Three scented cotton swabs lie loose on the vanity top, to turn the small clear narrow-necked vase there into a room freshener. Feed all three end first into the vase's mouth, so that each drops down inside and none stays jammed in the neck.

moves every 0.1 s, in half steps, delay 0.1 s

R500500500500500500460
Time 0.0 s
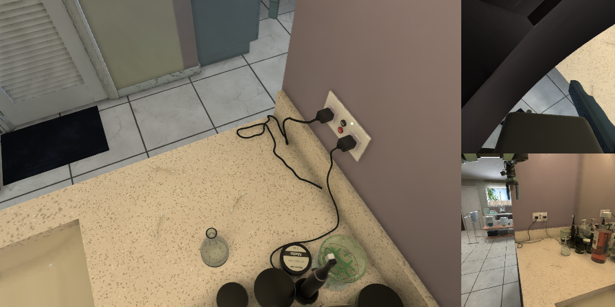C557 R522597401500600500462500408080e457547365

R492504496500500500460
R482510489500500500460
R466520480500500500463
R450530473501500502500
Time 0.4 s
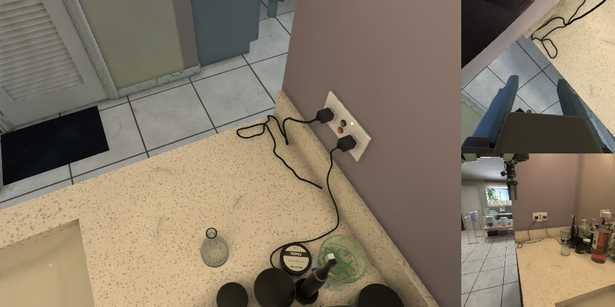C557 R519598400500600500462500408041e455548364

R439542464503498508500
R431554458504498511500
R431560458505496515500e441516476
R431562458506496517500e447506482
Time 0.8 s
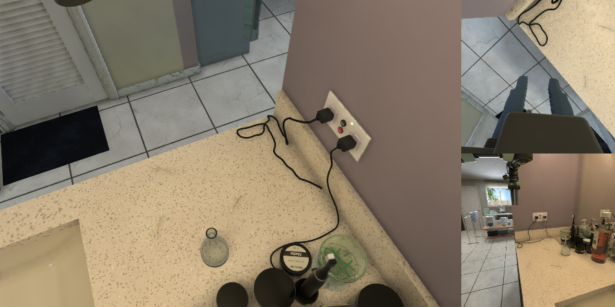C557 R505609392494600502463500407026e443554357

R433564458506496517500e448516484
R433568459506496517500
R438568460504496518500
R440568459503496516500
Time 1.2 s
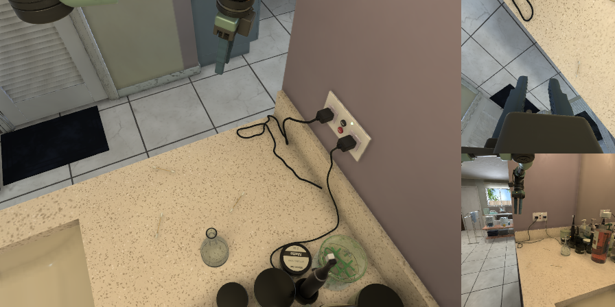C557 R490623383481598506466500406026e432558353

R440572461505498515500
R440572461506498517500
R442572461506496517500
R445574462503496516500
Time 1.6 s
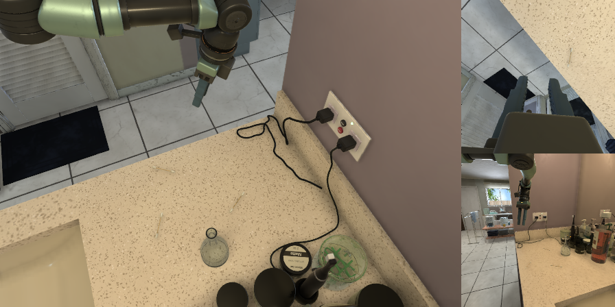C557 R476639374469594510468500405026e424565352

R445576464503496516500
R445576464505496515500
R447578463505496515500
R452580466503496516500
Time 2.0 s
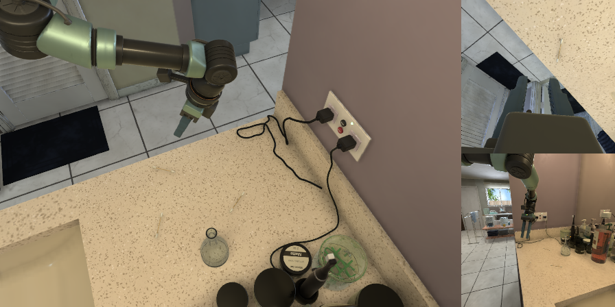C557 R465654367459590513471500404026e421572353

R458576470503496514500
R464570474503498509500
R475556483
R486542490e496526508
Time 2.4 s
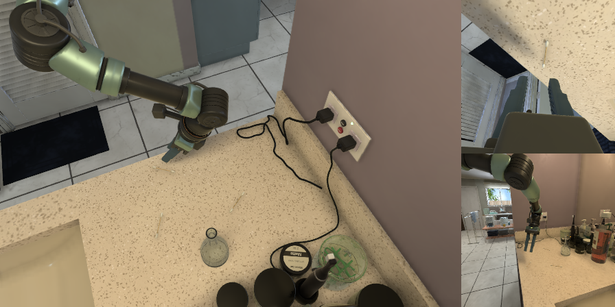C557 R455671360449585515473500404026e422580355

R494526496498500501500
R499510498
hold
hold
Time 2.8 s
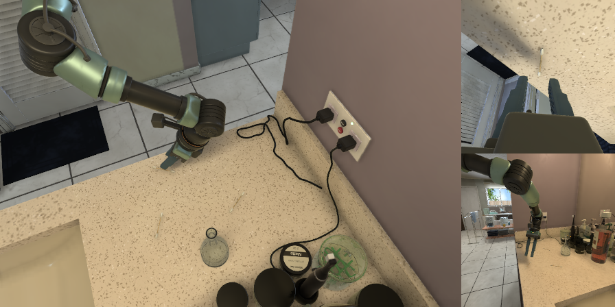C557 R453678358449585514473500404026e422584356

R497512499500498500500
R495528498
R497538499500498500500
R497542499500496500500
R500536500
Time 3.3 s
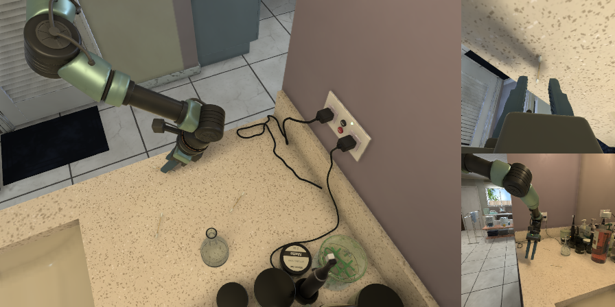C557 R453683358448585514474500403026e424587357

R501524502
R500510500
hold
hold
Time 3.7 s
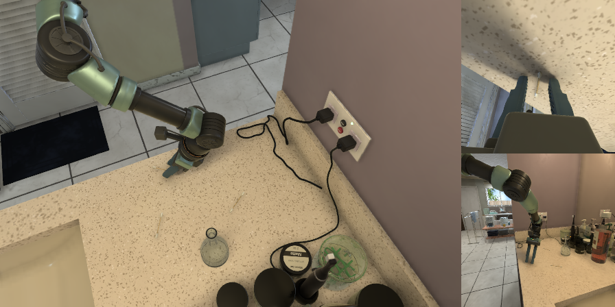C557 R453688358448585513475500403026e426590358

R500500500500500500474
hold
hold
hold
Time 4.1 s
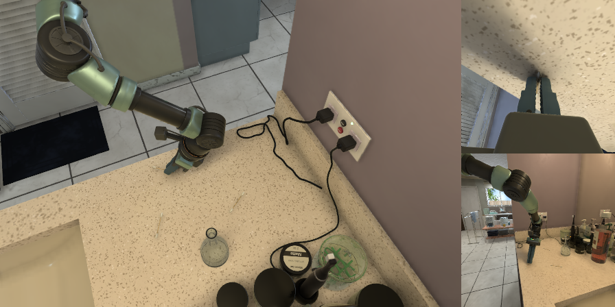C557 R453688358448585513475500403005e426590358

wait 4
R501486497499502498500
R502468495497502499500
R505454490492506494500
R509444482486512490500
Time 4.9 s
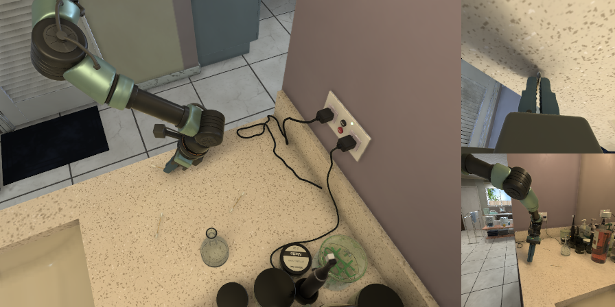C557 R453685358449585513475499403004e424588357

R511442475480516486500e455462486
R510448473478518484500
R512452473477520482500
R515454470477520482500
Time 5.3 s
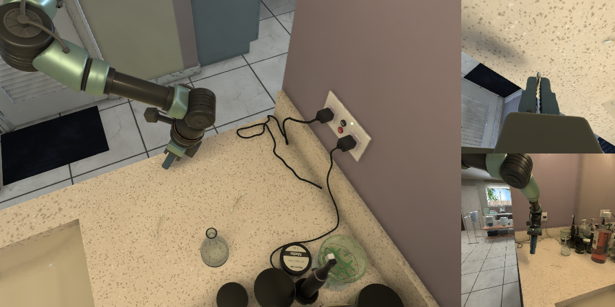C557 R455673353459591505463489408004e415579354

R515456470475520483500
R516458467475520483500
R516460467475518483500
R516460467478518484500
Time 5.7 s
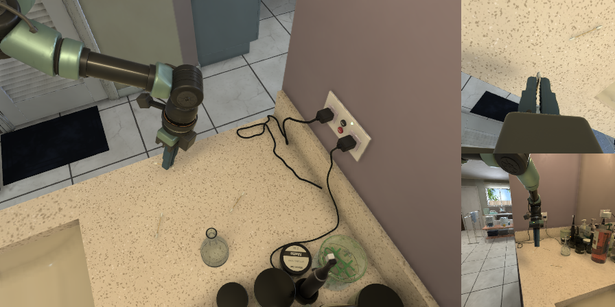C557 R458664347470595494449479416004e408571353

R518462466477520482500
R518466466475520483500e480492503
R517466464475518483500e486494503
R516468467475518483500
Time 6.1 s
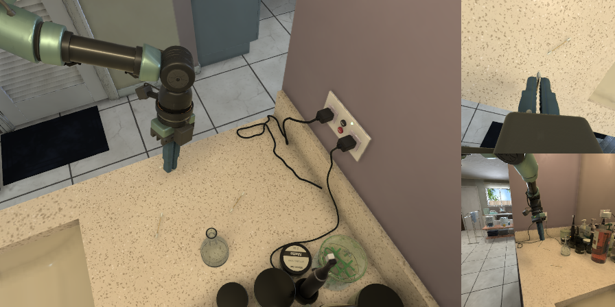C557 R462655339481596480434473430004e403567354

R516470467475520483500
R518470466475520483500
R518472466475518483500
R518474466475518483500
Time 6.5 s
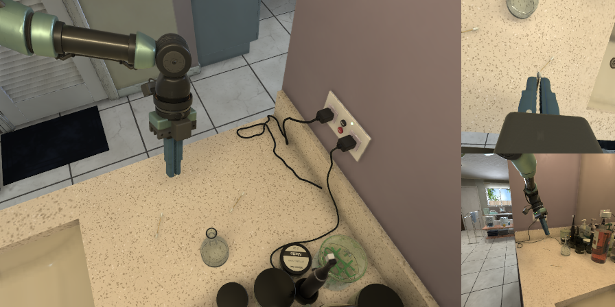C557 R466647331490592462420470448004e401565354

R519476468477520482500
R519478468477520482500
R519480468475518483500
R521482468475518483500
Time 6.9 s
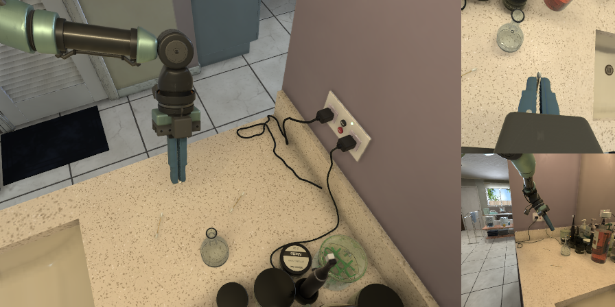C557 R470642323495585447410473467004e402565354

R521482468475518483500e515520499
R519484468475520483500
R519488470475520483500
R521490469475518483500
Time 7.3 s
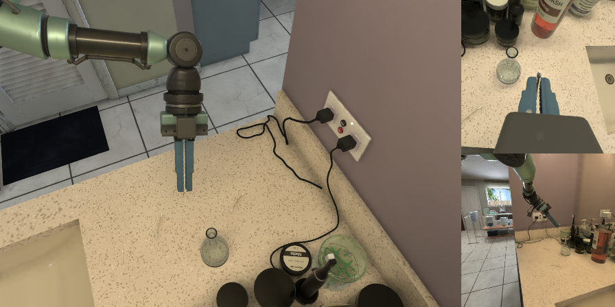C557 R474638316496574433403481485004e405569353

R521492469475518483500e533508497
R521496468475520483500e543498496
R524500466478518484500e547492496
R526504466481514488500e552494499
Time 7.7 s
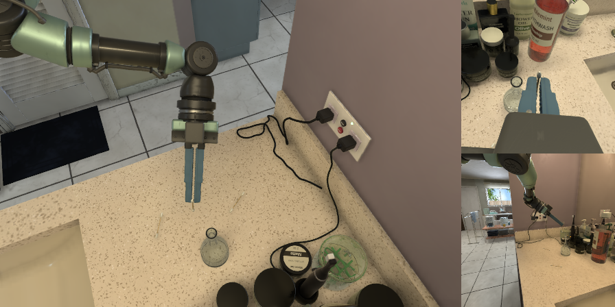C557 R479636309494560420400493502004e413571353

R522506467489508493500e544488500
R520508472497504497500e536484500
R512504485499500498500e517490500
R503502497e500498500
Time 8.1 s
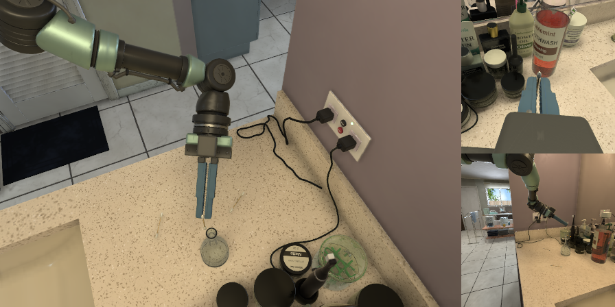C557 R484637302491553416401499510004e423569353

Re500502500
hold
R501502502
R503508503
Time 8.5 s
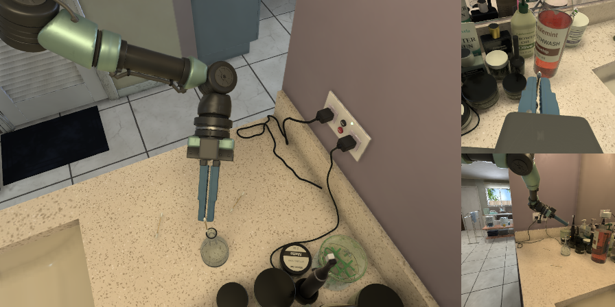C557 R485638301492553416400500510004e424569353

R506514506
R508522506
R508528504
R503532501
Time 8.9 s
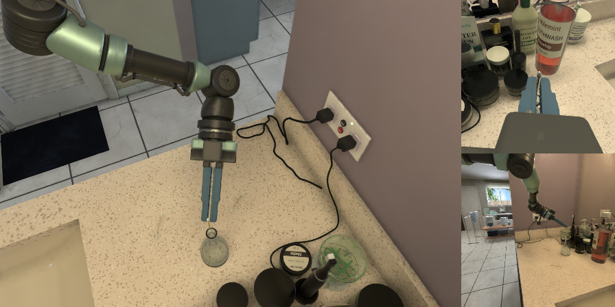C557 R486641302492553416400500510004e425571353

R501534502
R500532500
R500532500
R500526500
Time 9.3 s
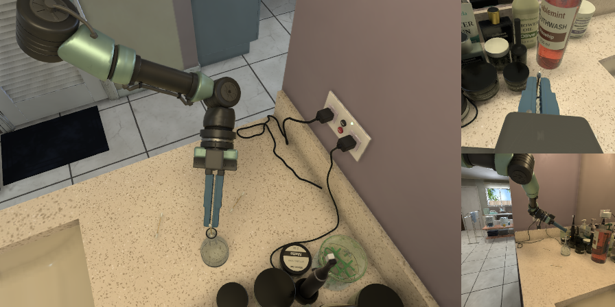C557 R486649303492553416400500510004e427575354

R500520500
R500512500
R501504502500500500522
hold
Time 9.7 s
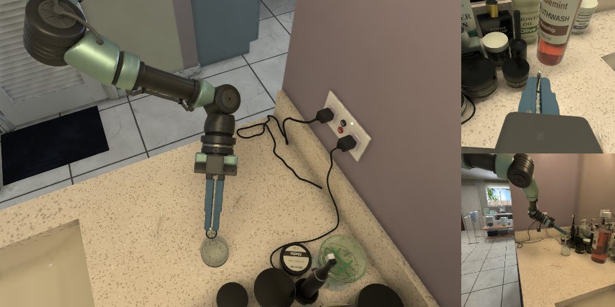C557 R486653303492553416400500510004e429577355

R500500500
hold
hold
hold
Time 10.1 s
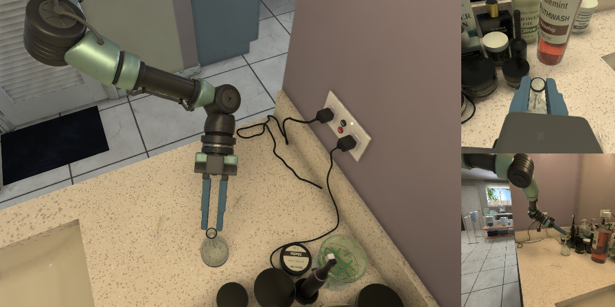C557 R486653303492553416400500510024e429578355

hold
hold
hold
hold
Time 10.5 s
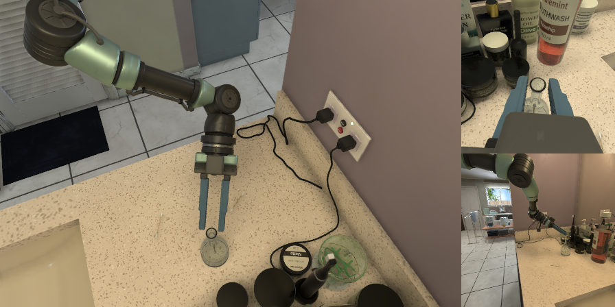C557 R486653303492553416400500510026e429578355

hold
R489496506499502498500
R479492512500506494500
R477494512500512487500
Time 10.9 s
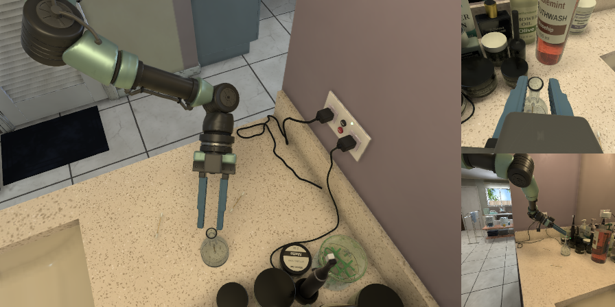C557 R486652303491553416401500510026e428577355

R480496511498518482500e491502499
R482498510497524478500e502498499
R484500508498526475500e500502500
R484502510497526473500e500498500
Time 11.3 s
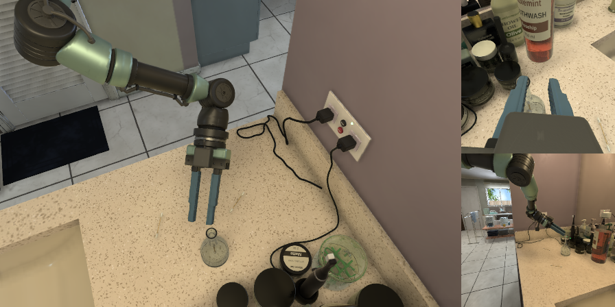C557 R480651306487553416405516525026e425577354

R484502510497526473500e500498500
R484500510498526475500e496506501
R484502510498526475500e498506501
R486504507497526473500e497496499
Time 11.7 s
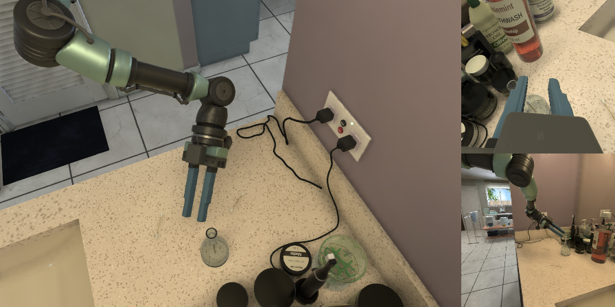C557 R477652308481555419417535543026e425578354

R486504507497526473500e496500499
R484504508498526475500e502498499
R484506510498526475500e497494499
R486506509497526473500
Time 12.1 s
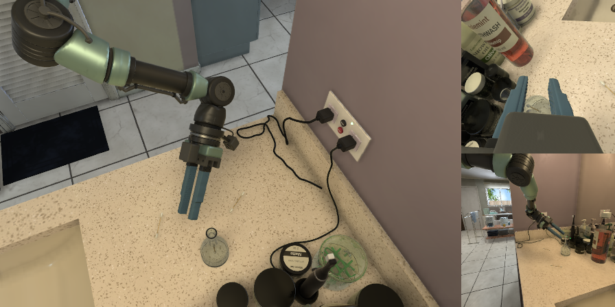C557 R474652310476557421433549556026e424577354

R486506509497526473500e494504500
R486506507498526475500e497496499
R486506507498526475500
R486508507497526473500
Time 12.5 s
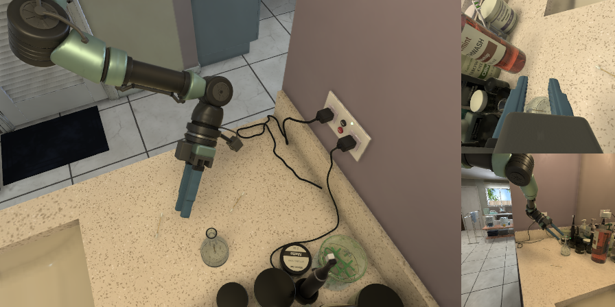C557 R470654312472561426460563567026e423577354

R486508507497526473500e485506501
R486510507498526475500e491496499
R487510506498526475500e487502500
R486510509497526473500
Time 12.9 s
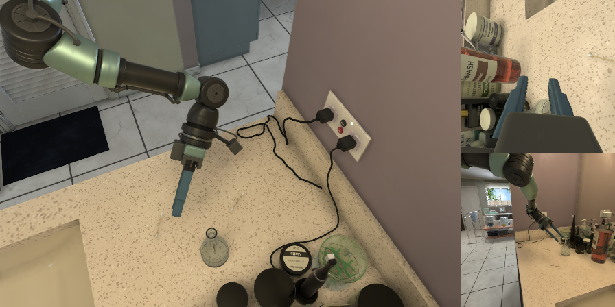C557 R467656313470565430487570571026e420578354

R486510509497526473500
R487510506498526475500e480510503
R487510506498524475500e485496499
R488510508497524473500e483498500
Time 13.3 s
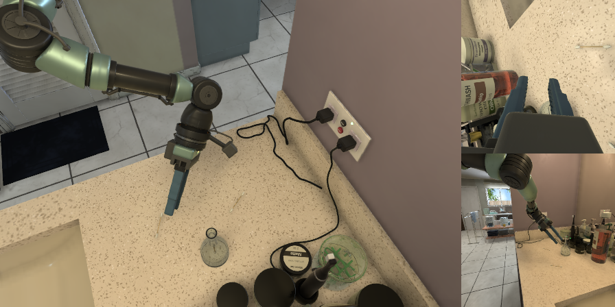C557 R464658315471570435516571569026e415581355

R487510506497526473500
R487512506498526475500
R487512506498526475500
R490512508497526473500
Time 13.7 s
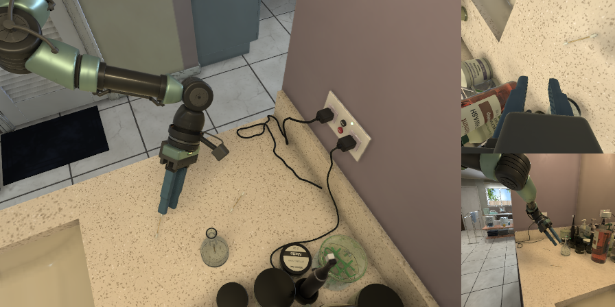C557 R461661317472574439542566562026e411582355

R488512508497526473500
R487512506498526475500
R489512506498526475500
R489514506497526473500
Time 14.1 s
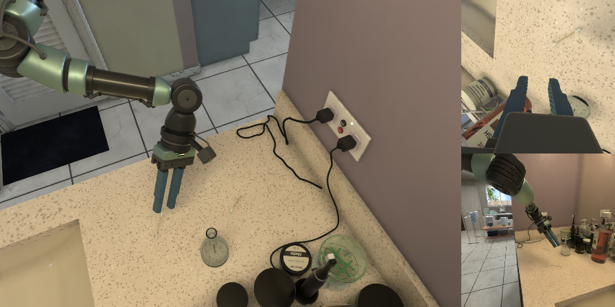C557 R459663318476578443566556549026e404587358

R489512506497526473500e472512512
R489512506498526475500e477500506
R489514506498526475500e476508510
R489516506497526473500e472518516
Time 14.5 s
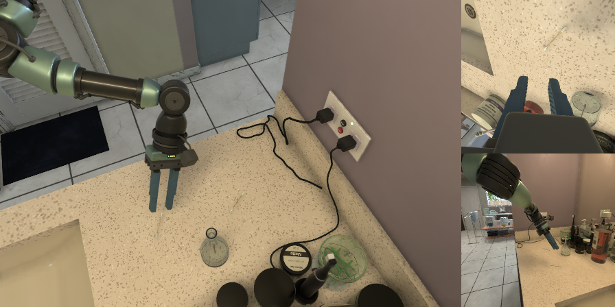C557 R457666320481582446585542533026e398590360

R489514506497526473500e469522521
R491514505498524475500
R491514503498524475500
R491516505497526473500
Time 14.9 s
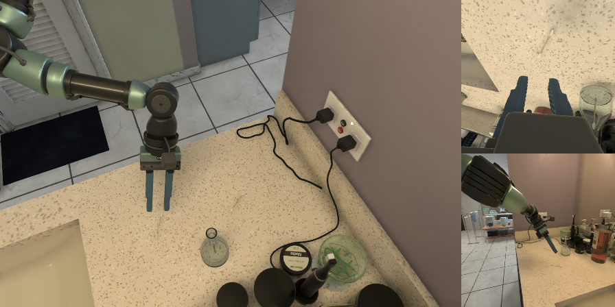C557 R454669321487584447596524514026e392594365

R491516505495526474500
R493518504497524478500e481514517
R491520505500520481500e486500507
R492522503499514485500e488502508
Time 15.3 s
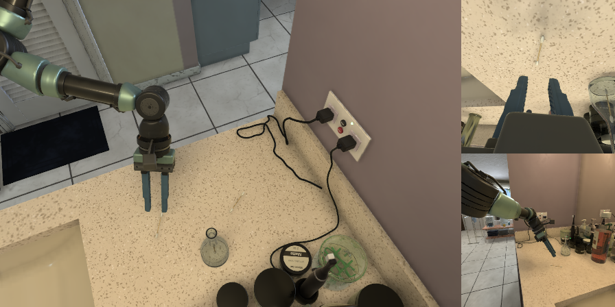C557 R453673322492585447600508497026e387599370

R494524502499508492500
R497516503
R499506503
R500502500500500500500
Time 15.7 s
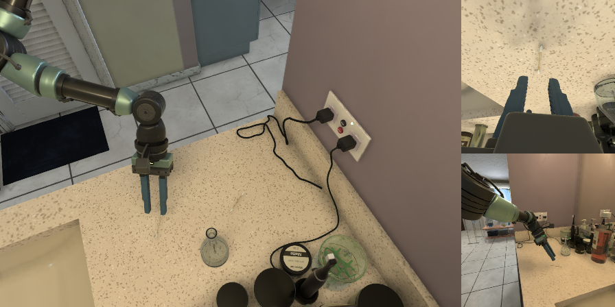C557 R451677322494585447599500490026e385600372

R500500500
R500502500
R500514500
R500528500
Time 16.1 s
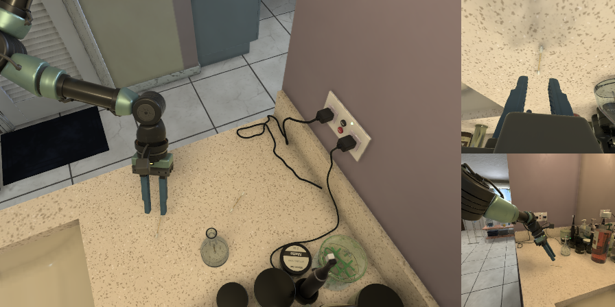C557 R451678322494585447599500489026e385600372

R500538500500498500500
R502544499
R503536501
R501524502
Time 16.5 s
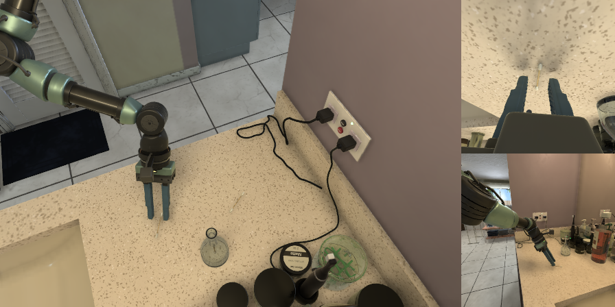C557 R452685322495585447600500490026e387603373

hold
R500502500
R499500498500500500474
hold
R500500500
hold
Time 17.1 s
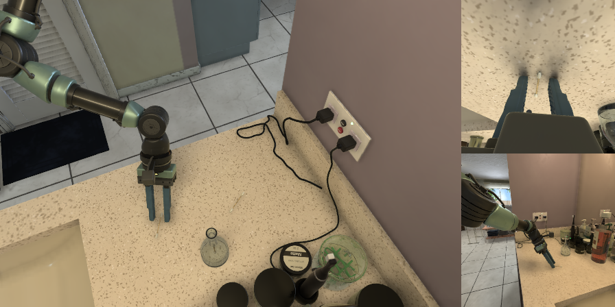C557 R452689322495585447600500490026e388605374

hold
hold
hold
hold
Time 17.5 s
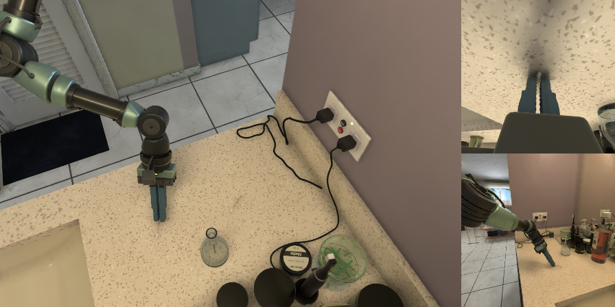C557 R452689323495585447600500490004e388605374

hold
hold
R500484500
R502468499503502497500
R508462497508508491500
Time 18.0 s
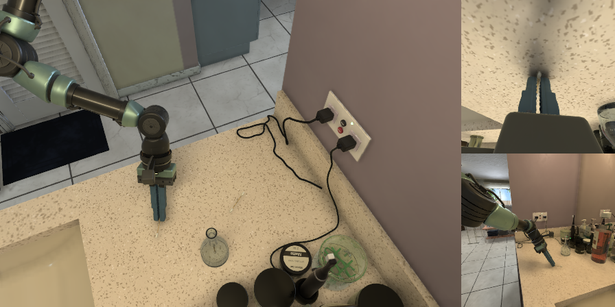C557 R452687323495585447600500490004e388604373

R512462498514514485500
R511460496516520480500
R513460495518522477500
R515462495519520476500
